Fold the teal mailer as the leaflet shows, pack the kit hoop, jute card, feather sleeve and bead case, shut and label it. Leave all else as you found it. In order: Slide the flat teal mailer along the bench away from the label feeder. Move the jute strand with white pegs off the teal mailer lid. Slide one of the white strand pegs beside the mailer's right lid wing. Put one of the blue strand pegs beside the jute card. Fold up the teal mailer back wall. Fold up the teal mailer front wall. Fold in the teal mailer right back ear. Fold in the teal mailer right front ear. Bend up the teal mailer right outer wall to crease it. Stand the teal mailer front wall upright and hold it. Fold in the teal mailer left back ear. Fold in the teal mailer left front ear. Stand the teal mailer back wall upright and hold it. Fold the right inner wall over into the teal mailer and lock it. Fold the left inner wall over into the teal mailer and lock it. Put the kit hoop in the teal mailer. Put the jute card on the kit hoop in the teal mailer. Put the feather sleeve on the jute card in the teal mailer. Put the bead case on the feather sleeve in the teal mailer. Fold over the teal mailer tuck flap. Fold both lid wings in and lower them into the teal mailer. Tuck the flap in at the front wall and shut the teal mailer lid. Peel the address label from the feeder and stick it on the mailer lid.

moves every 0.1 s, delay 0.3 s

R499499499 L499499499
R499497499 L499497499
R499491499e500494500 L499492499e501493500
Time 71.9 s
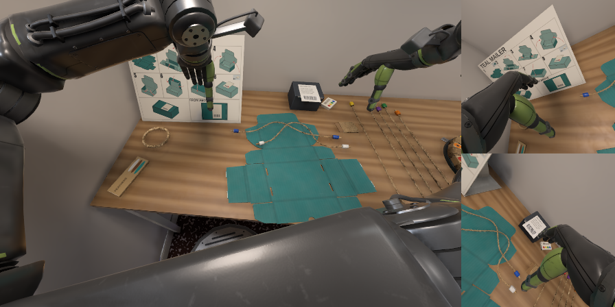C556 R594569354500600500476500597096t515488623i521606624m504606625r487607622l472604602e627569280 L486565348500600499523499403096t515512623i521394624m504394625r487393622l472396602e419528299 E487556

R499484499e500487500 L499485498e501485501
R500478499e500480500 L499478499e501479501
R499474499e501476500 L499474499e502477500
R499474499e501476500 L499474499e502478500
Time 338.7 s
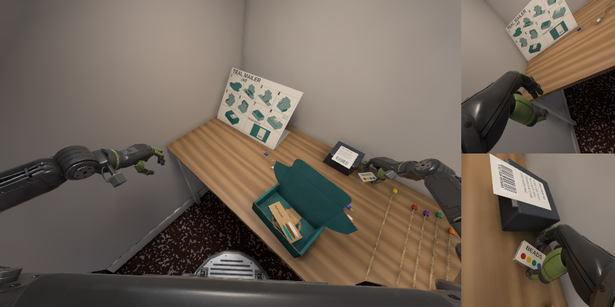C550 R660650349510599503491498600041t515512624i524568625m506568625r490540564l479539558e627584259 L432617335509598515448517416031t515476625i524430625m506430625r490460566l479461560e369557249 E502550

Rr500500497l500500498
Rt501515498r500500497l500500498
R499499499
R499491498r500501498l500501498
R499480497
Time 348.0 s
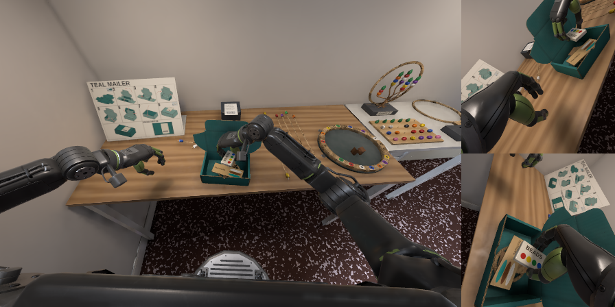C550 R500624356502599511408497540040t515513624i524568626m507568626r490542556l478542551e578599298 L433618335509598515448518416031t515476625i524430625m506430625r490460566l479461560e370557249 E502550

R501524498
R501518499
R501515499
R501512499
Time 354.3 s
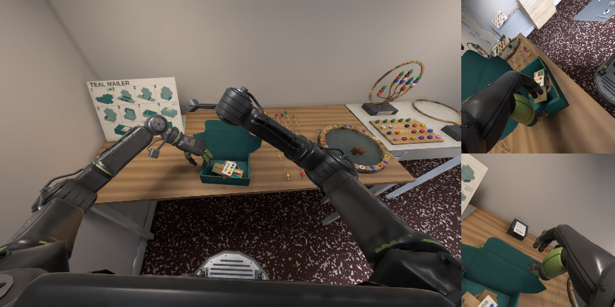C550 R503584368502594534506466594031t515524624i524570625m506570625r490540566l478539560e566583310 L471630347510599499401510506031t515476625i524430625m506430625r490460566l479461560e402591291 E502550

R501509503 L501513499
R502520507 L501526499
R503525508 L501533499
R503522508 L501530500
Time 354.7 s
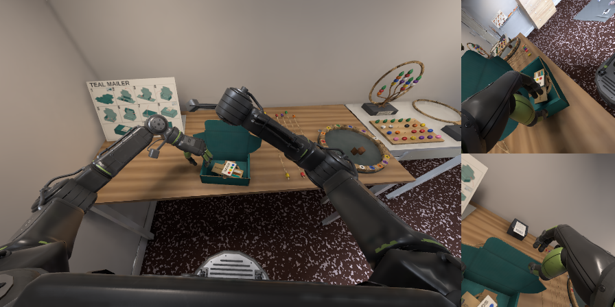C550 R503585369502594534506466594031t515524624i524570625m506570625r490540566l478539560e566583309 L471632348510599500401510506031t515476625i524430625m506430625r490460566l479461560e402591290 E502550

R503513504 L501518499500500500500
R502504500 L501505499
hold
Rt500504500i500496500m500496500 Lt500494500i500503501m500504501
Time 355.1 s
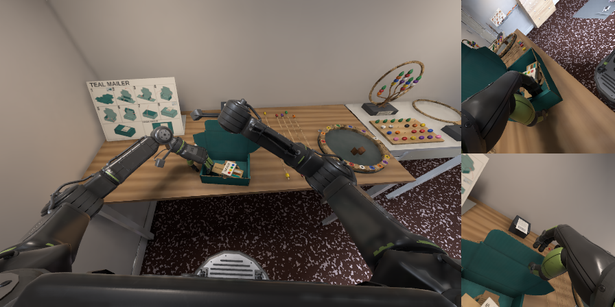C550 R503595372502594534506466594031t515524624i524570625m506570625r490540566l478539560e567588307 L471644347510599499401510506031t515476625i524430625m506430625r490460566l479461560e405596289 E502550

hold
Rm500496500 Lt500494500i500504500m500505500
Rt500503500i500496500m500495500 Lt500495500i500506500m500506500
Rt500503500 Lt500496500i500506500m500506500
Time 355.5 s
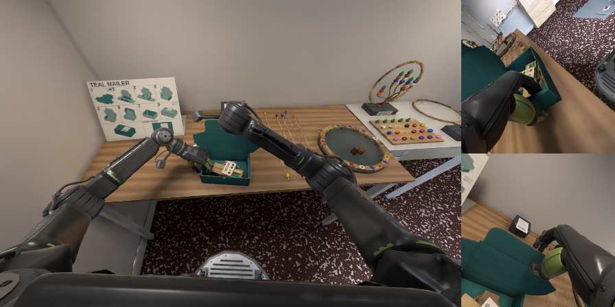C550 R503595372502594534506466594025t515527624i524567625m506567625r490540566l478539560e568588307 L471644347510599499401510506025t515473625i524432626m506433626r490460566l479461560e405596289 E502550

Ri500496500m500495500 Lt500496500i500506500m500505500
Rt500503500i500496500m500495500 Lt500495500i500506500m500506500
Rt499503500i500496500m500495500 Lt500495500i500506500m500501500
Rt499503500i500496500m500495500 Lt500495500i500506500
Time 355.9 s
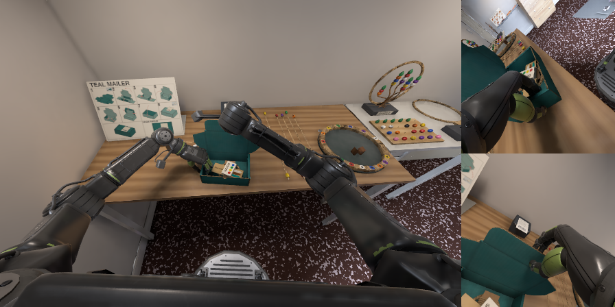C550 R503595372502594534506466594017t516530624i524563625m506562625r490540566l478539560e568588307 L471644347510599499401510506014t515467625i524438626m506439626r490460566l479461560e405596289 E502550

Rt500504500i500496500m500495500 Lt500499499i500502499m500502499
Rt500504500i500496500m500495500 Lt500495498i499504498m500505498r500500499l500500499
Rt500504500i500496500m500495500 Lt500490496i499506497m500507497r500500497l501500497
Rt500504500i500496500 Lt501487496i499506498
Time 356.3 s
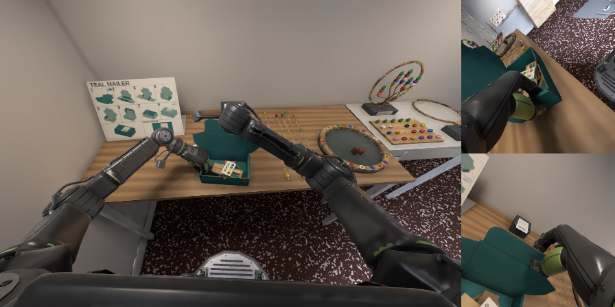C550 R503595372502594534506466594009t515533624i524558625m506556625r490540566l478539560e568588307 L471644348510599499401510506008t515464625i524442626m506441626r490460566l479461560e405596289 E502550

Rt500499500i500495500 Lt501488496r500500497l501499497
Rt500499500i500495500m500500499 Lm499505498r500500497l501500497
Rt500505498i499499499m500497498r500500499l501500499 Lr500500497l500500498
Rt501511497i499499498m500496498r500500497l501500497 Lr500500497l500500498
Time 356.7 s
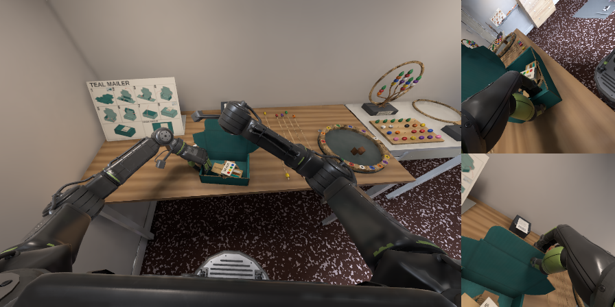C550 R503595372502594534506466594002t515536625i524554625m506552626r490540566l478539560e568588307 L471644347510599499401510506005t515463624i524443625m507443625r490460563l479461557e405596289 E502550

Rt501513496i499498498m499494498
R501499498502500500500r500500497l501500497 Li498506498r500499497l500499498
R501501494508500500500t501510497m499493497r500500497l501500497
R500503488515500499500r500500497
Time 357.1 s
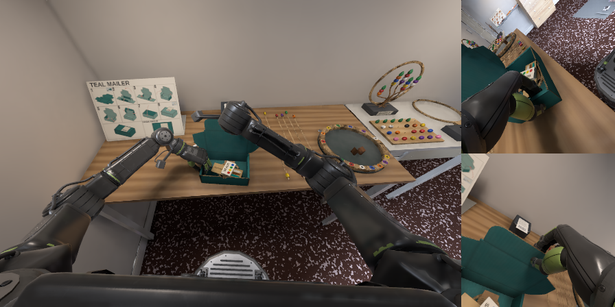C550 R503595372502594534506466594000t515537624i523553624m507552625r490540564l479539558e568588307 L471644347510599499401510506005t515463624i524443625m506443625r490460560l479460554e405596289 E502550

R500505484519500499500m500493496r500500497l500500498e512513489 Lr499499498l500499498
R501507484520500499500r500500497l500500498e512513489
R501509485519500499500
R500510486519500499500t500508498m499492496r500501497l500501498 Lr500498499
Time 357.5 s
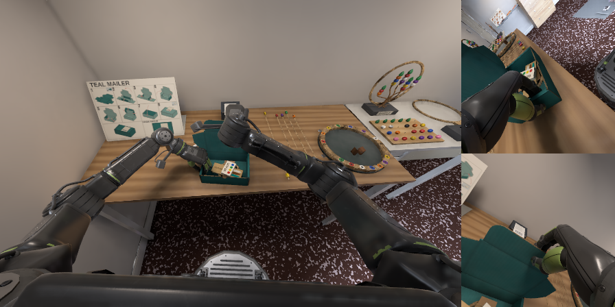C550 R503595369503588548505452588000t515538624i523553625m506552626r490540561l479539555e570591305 L471644347510599499401510506005t515463624i523443625m506443625r490459558l479460552e405596289 E502550

R500512487519500499500i499494498
R501514488519501498500
R501517491519501498500e504511489
R501519494519500498500i498494498m499490495r499501499l500501499e503510491
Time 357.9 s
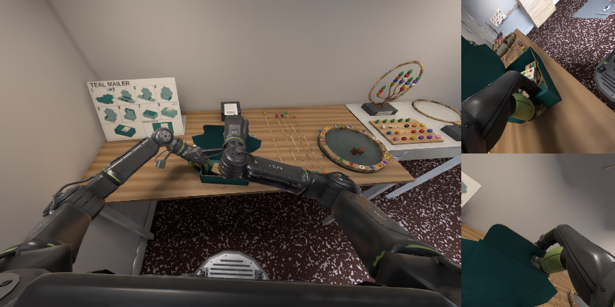C550 R503597364504568574504426567000t515540623i524555625m507553626r491541558l479540552e575598299 L471644348510599499401510506005t515463624i523443625m506443625r490457556l478459551e405596289 E502550

R501520496518500498500e501510491
R502522496518500498500e498511491
R502520498519500499500t501504499r500502499e495509493
R502523499519500499500e492509494
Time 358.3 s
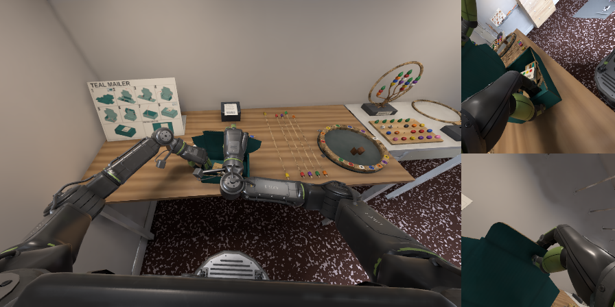C550 R502600362505547588503412547000t515541623i524555625m507554626r490541557l479541551e576601297 L471644348510599499401510506005t515463624i523443625m506443625r490457556l478459551e405596290 E502550

R502526502518500498500t501505498m498490496l500501500e488508495
R501526504516500498500m498488495e485508496
R502517504510500499500i499493497
Rm499488495
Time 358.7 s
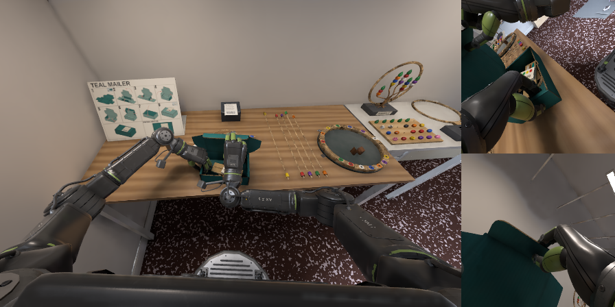C550 R503606361506516599501401516000t515543623i524557626m507557627r490543556l478541551e573606294 L471644348510599499401510506005t515463624i523443625m506443625r490457556l478459551e405596290 E502550

Rm499487494
hold
R501506500
hold
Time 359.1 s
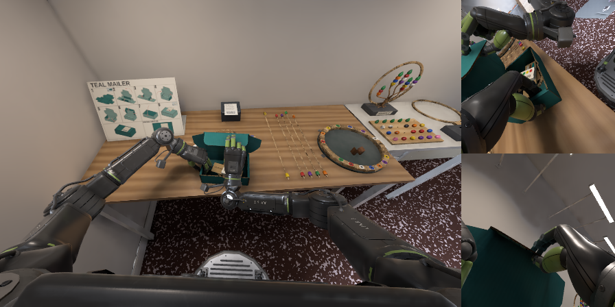C550 R503608362506505600501400505001t515542623i525558626m507559628r490543556l478542551e570606293 L471644348510599499401510506005t515463624i523443625m506443625r490457556l478459551e405596290 E502550

Rt500503499i499496499m499493498
Rt500499500i500499500m500499500
Rt500498500i500502500m500502500
Rt500495500i500503499m500503499
Rt500489501i500508499m499509498r500499502l500499501
Rt500490501i499505498m499505496r500497503l501498505
Rt500492501i498502498m499502495r500499505l500499503
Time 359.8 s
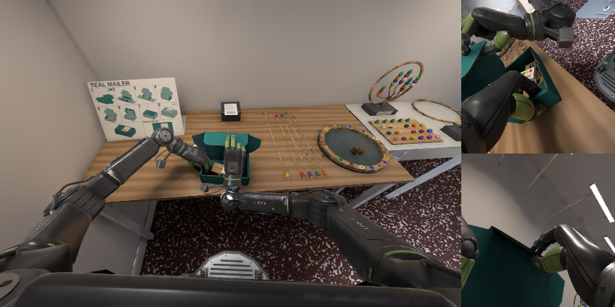C550 R503609362506506600501400506007t515541623i525562627m508564629r490543556l478542551e570607293 L471644348510599499401510506005t515463624i523443625m506443625r490457556l478459551e405596289 E502550

Rt500496501i498498498m499497496r500499503l501498505
R501500492t500490501i498504499m499503497r500501505l501499504
R500499478t500491500i498504499m499503498r500499507
R500499467i499504500r500499507l500500502 Lt501495498i500503499m500503499
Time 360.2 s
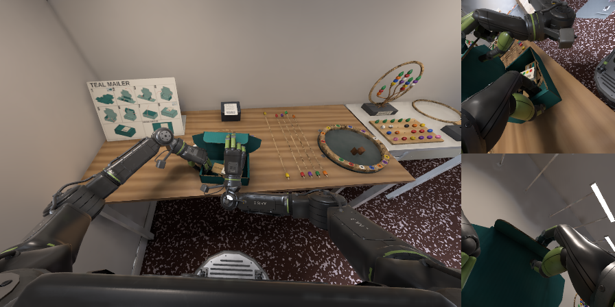C550 R503610361506507600501400507026t515530624i524571625m507572625r490541560l478541555e570607293 L471644348510599499401510506005t515463624i523443625m506443625r490457556l478459551e405596289 E502550

R500497463r500500503l500500502 Lt500499500i500500501m500501500
R505496467498500503500t500499500m500499500r499500500e509505492 Lt500502500i500498500m500498500
R514496475493499507500i501499500r500500499e516504489 Lt500504500i500496500m500496500
R522497485489498511500i501497500m501498501e523507482 Lt500510500i500489499m500489500r500501502l500501501
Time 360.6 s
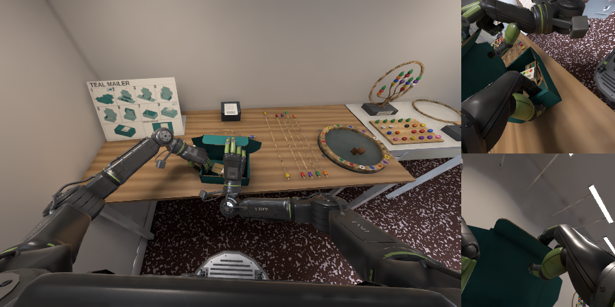C550 R502610351506507600500400507039t515521624i522576625m506576623r490540567l479539559e573610289 L471644348510599499401510506006t515464624i524443626m506443625r490457556l478459551e405596289 E502550

R527496492488498513500i501497501m501498502e526505481 L501499499t500513500i500486499m500487500r500504503l500502505
R529496497488499513500e527500486 Lt500510500i500490500m500490500r500501505
R529496498487499513500e527495490 Lt500505500r500501503
R529497498487498513500 L500490499t500503500i500498500m500498500r500499505l501500502
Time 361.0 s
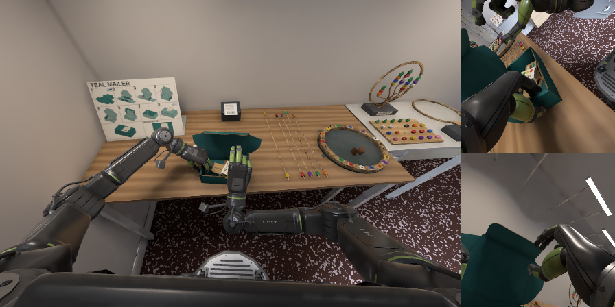C550 R507609343503517598509402517039t515521624i523575625m506575623r490540566l479539560e579611284 L471644348510599499401510506015t515468624i524438626m506438625r490457556l478459551e405596289 E502550

R529497498487498513500 L500474499l501500502
R528497499487499513500 L498465499500497499500m500499500
R527497500487499513500 L495466500498493497500r500500502l500500502
R525498502487498513500e526486493 L491475502496489496500l500500502e487491496
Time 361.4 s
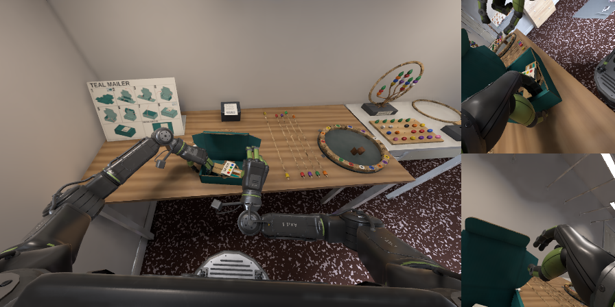C550 R520609342494538592529412538037t515521624i524573626m506573625r490540566l479539560e594609278 L471641348510599499401510506036t515478624i524428625m506428625r490459562l478461556e404594289 E502550

R522498504487498513500e524484495 L488486503495486494500
R520499507487499513500e521484496 L485494503495484493500r500501501
R517500510487499513500 L485496503495483493500
R515500512487498513500 L486496503495483494500r500501501
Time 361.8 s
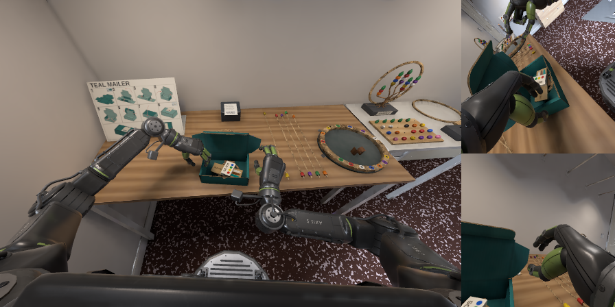C550 R531608343483554582543429555037t515521624i524573626m506573625r490540566l479539560e605603274 L468629349515599497401515493037t515479624i524427625m506427625r490459565l478461559e398591288 E502550

R513500514487498513500 L486495503495484494500
R512502516487498513500 L485495503495484493500
R510503518487498513500 L485496503495483493500
R509503519487498513500 L485496503495483494500
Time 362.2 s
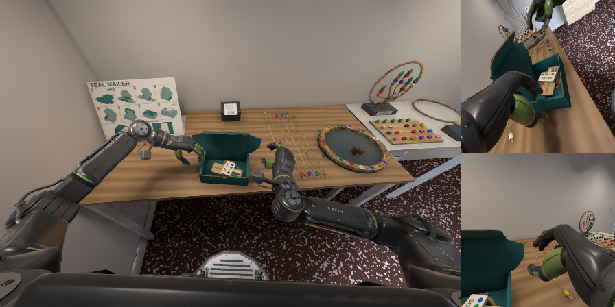C550 R537609347470565570554451569037t515521624i524573626m506573625r490540566l479539560e612597273 L462628350525597495408522468037t515479624i524427625m506427625r490460566l478461559e393591281 E502550

R508503519486498513500e508484506 L485496503494483494500
R508503519486499513500e506484507 L486496502494483493500
R508504519486499513500 L487495502495484493500
R506503515490498510500 L488495503495484494500
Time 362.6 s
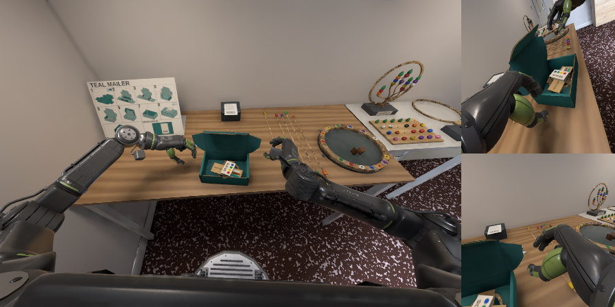C550 R540611354456569558558473577037t515521624i524573626m506573625r490540566l479539560e615593273 L456626352535594495420527447037t515479624i524427625m506427625r490460566l478461559e389591275 E502550

R503501506495499505500 L490495503495483494500
L492495503495483493500
L493495503495483493500
L496494504495484494500
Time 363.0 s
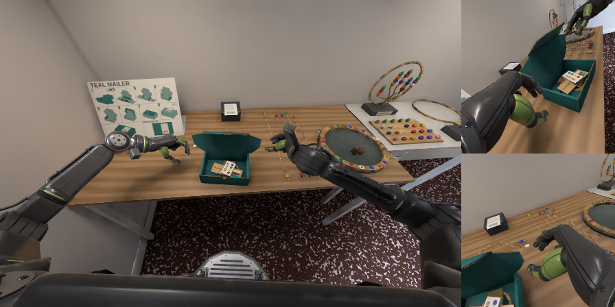C550 R543613361443570543559499581037t515521624i524573626m506573625r490540566l479539560e617587275 L451625353545589497438529427037t515479624i524427625m506427625r490460566l478461559e385589269 E502550

L498494505495484494500
L501494505495483493500
L502494504495483493500
L503493504495483494500
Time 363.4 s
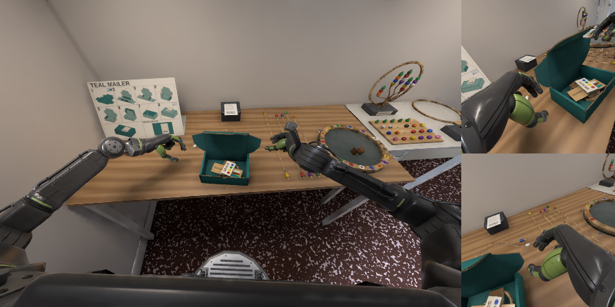C550 R543612362442570542559500581037t515521624i524573626m506573625r490540566l479539560e618587276 L448623356553585503461528412037t515479624i524427625m506427625r490460566l478461559e382587265 E502550

L503493505494483494500
L503493505494483493500
L503493505495483493500
L504493505495483493500
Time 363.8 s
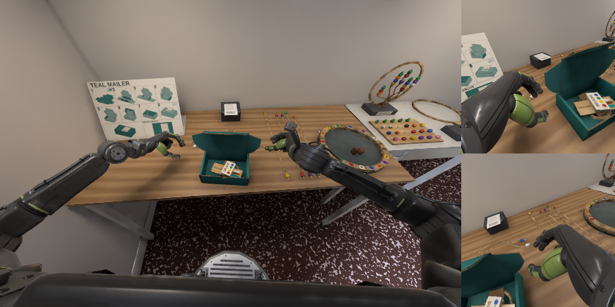C550 R543613362442570542559500581037t515521624i524573626m506573625r490540566l479539560e618587276 L449620359559579512490523403037t515479624i524427625m506427625r490460566l478461559e381585263 E502550

L503493505495483494500
L503493505495483494500
L503492505495483493500
L503493505494483493500
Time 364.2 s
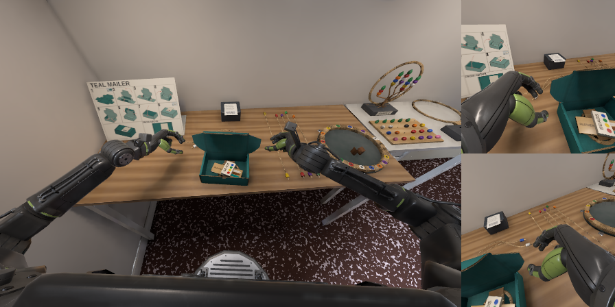C550 R543613362442570542559500581037t515521624i524573626m506573625r490540566l479539560e618587276 L450617361563575520513515402037t515479624i524427625m506427625r490460566l478461559e383590263 E502550

L503493505494483494500
L503494503496487495500
L502496501
L500498500500498500500
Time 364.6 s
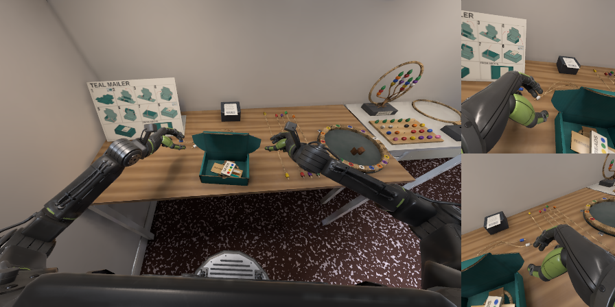C550 R543613362442570542559500581037t515521624i524573626m506573625r490540566l479539560e617587276 L451615364563571530539505408037t515479624i524427625m506427625r490460566l478461559e389598264 E502550

L500499499
hold
hold
hold
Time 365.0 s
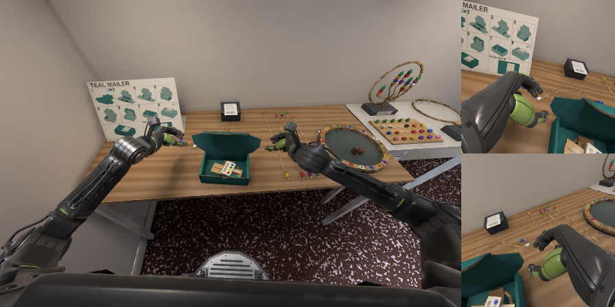C550 R543613362442570542559500581037t515521624i524573626m506573625r490540566l479539560e617587276 L451613366562570536550500413037t515479624i524427625m506427625r490460566l478461559e393602266 E502550

R492503504502499502500 L508503503501502497500
R484508508504498505500 L516507507502503495500
R480511509504498506500 L520509509503503494500
R480510510504498505500 L520509509504503495500
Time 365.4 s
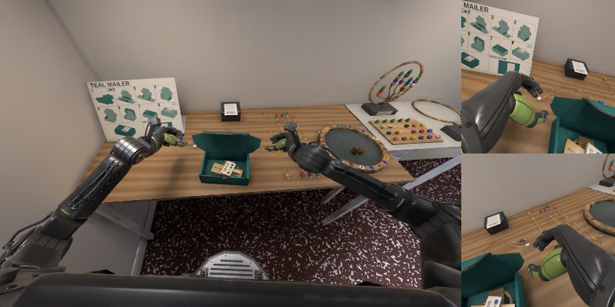C550 R542613362441569543559500581037t515521624i524573626m506573625r490540566l479539560e617588276 L453614366564568536549500413037t515479624i524427625m506427625r490460566l478461559e394603266 E502550

R481509510504498505500 L520509508503503495500
R482509508504498505500 L518508507503502495500
R489505504e493506503 L511504504502501496500
L504501500
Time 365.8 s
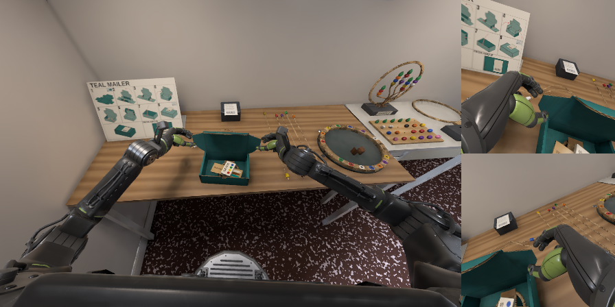C550 R534617366435562544556500583037t515521624i524573626m506573625r490540566l479539560e612593277 L460618370570562535545500411037t515479624i524427625m506427625r490460566l478461559e399607267 E502550

R500498499500500501500
Rt500504500i500494500m500495500 Lt500495500i500504500m500505500
L500499499
Rt500504500i500494500m500495500 Li500504500m500505500
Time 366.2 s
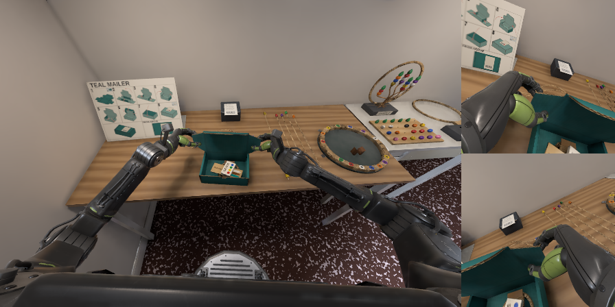C550 R530619368432558545555500583037t515521624i524573626m506573625r490540566l479539560e608596278 L465620371573559536544500410037t515479624i524427625m506427625r490460566l478461559e402609268 E502550

Rt500504500i500493500m500495500 Lt500496500i500504500m500505500
Rt500504500i500494500m500495500 Lt500496500i500504500m500505500
Rt500504500i500493499m500495500 Lt500496500i500504500m500505500
Rt500504500i500493499m500495500 Lt500496500i500504500m500506500
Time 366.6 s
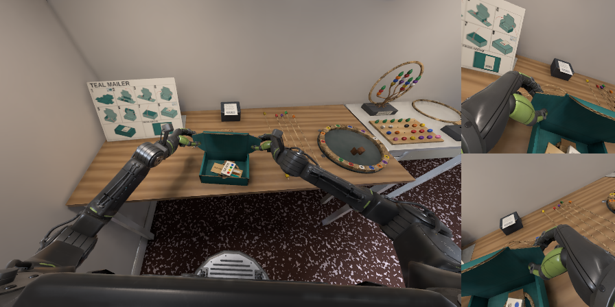C550 R530619368432558545555501583026t515525624i524566626m506567625r490540566l479539560e609596278 L465620371573559536544500410027t515474624i524432625m506433625r490460566l478461559e403609268 E502550

Rt500504500i500494500m500495500 Lt500496500i500504500m500505500
Rt500504500i500496500m500495500 Lt500496500i500504500m500506500
Rt500505500i500495500m500495500 Lt500496500i500504500m500506500
Rt500505500i500495500m500495500 Lt500496500i500505500m500506500
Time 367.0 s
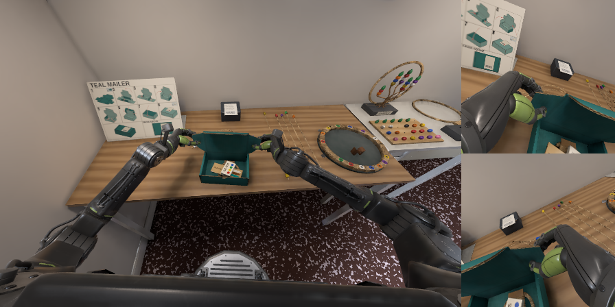C550 R530619368432558545555501583014t515530624i524557625m506561625r490540566l479539560e609596278 L465620371573559536544500410016t515469624i524437625m506440626r490460566l478461559e403609268 E502550

Rt500505500i500495500m500495500 Lt500496500i500505500m500506499
Rt500505500m500495500 Lt500499500i500505500m500501499
Rt500507498i499497498m500497498r500500499l500500499 Lt500501500i500505500
Rt502519493i497492496m499492495r500500497l500500498 Li500505500
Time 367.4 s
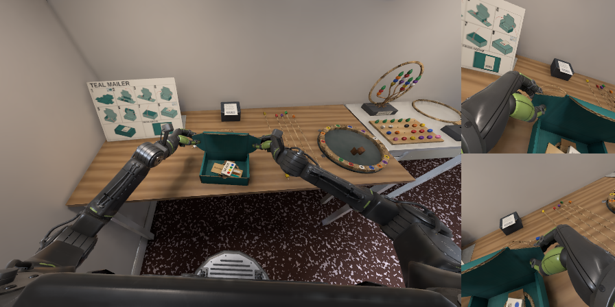C550 R530619368432558545555501583004t515534625i524552626m507555626r490540566l479539560e609596278 L464620371573559536544500410007t515466625i524442625m506446626r490460566l478461559e403609268 E502550

Rt503530485i496487493m498487491l501500497 Lt500493498i500502499m500504498
Rt504531484i496486493m498486491r500500497 Lt502480494i498507497m499509496r500499498l501500498
Rt504530485i496484493m500485492r500500497l501501497 Lt503469487i497511494m499514493r500500497
Rr500500497 Lt504469485i497512494m498517491l501500497
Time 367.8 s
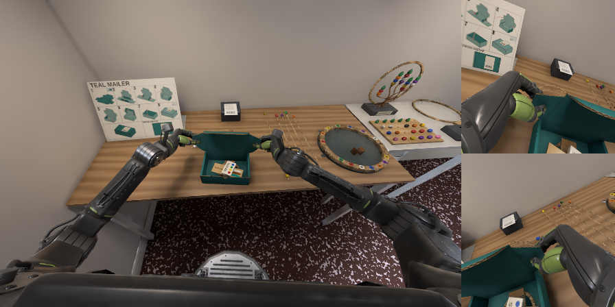C550 R530619368432558545555501583000t515538624i523550625m505553624r490540564l479539558e609596278 L465620371573559536544500410004t515466624i524448625m506446625r490460566l478461559e403609268 E502550

Ri494485493r500500497l500500498 Lt504470485i497513493m498518489r500500497
Rr500500497l500500498 Lm496518490r500500497l501500498
Li497513494r500500497l500500498
Ri496484492r500501497l500501498 Lr500500497l500500498
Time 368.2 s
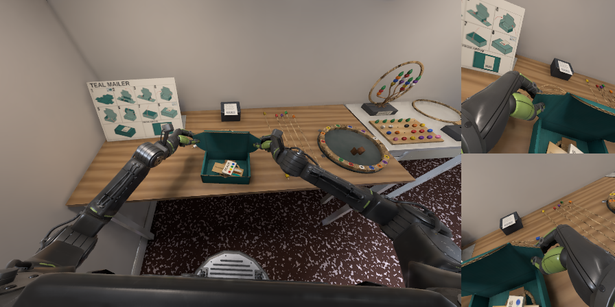C550 R529619368432558545555501583000t515538624i523549625m504552624r490540561l479540555e608596278 L465620371573559536544500410000t515460623i523449624m508446625r490460563l479461556e403609268 E502550

R501500498500501500500 L500499499500499500500
R499500495500507500500 L501499495500493500500t505471485r500499497l500499498
R497500491501513500500m501487493r499501499l500501498 L502499490501487499500e519519488
R494500488501516501500 L504500487501483498500e527524484
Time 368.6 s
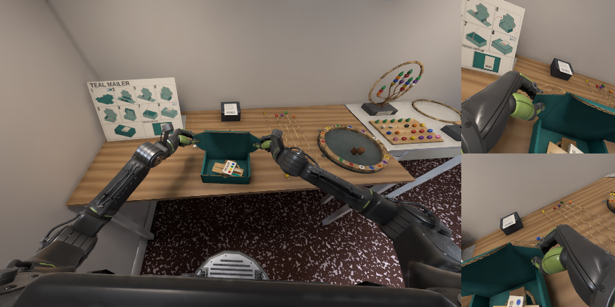C550 R530619368432558545555500583000t515538624i524549625m504551624r490541558l479541553e608596278 L465620371573559536544500410000t515461624i525450624m507447625r490460559l479461554e403610268 E502550

R492500487501517501500 L506500486502482498500m498518489r499499499l500499499e533525484
R490500488502517502500r500501499 L509500486502482498500
R487500489503516502500 L512501486502483497500
R484500490503515502500 L516501487503483496500t506471486m498519489r500499499l500499499
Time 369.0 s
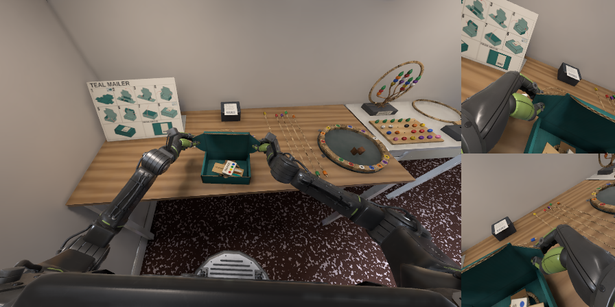C550 R528619365443557559572500569000t515538624i524549625m505551624r490542557l478542551e601604278 L465620368564557552563501422000t514461623i525450624m507446625r490459557l479460552e413618262 E502550

R482501491504515503500m500490494r500501500e464516504 L519502488503484496500
R479502491504513503500 L522502489504486496500e537510490
R478502493504510502500t501531485i494482491m500492496 L522503491504489497500i495514493m499514492r500499499e524505496
R483501495503505502500 L516502494502495498500e513502499
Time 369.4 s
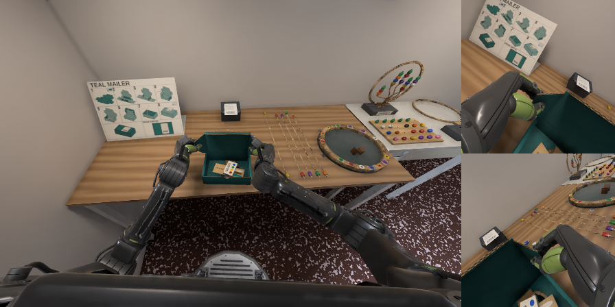C550 R524620362458552574587500549000t517538624i525550625m505549623r490542556l478542551e587612278 L469620363550553569581500441000t516461624i525449624m506449624r490458556l478458551e431627255 E502550

L512501497501500498500e506501501
Rt502530485i496481491m499487492 Le502500502
Lt500470485m500513493
R490501499 L512500499
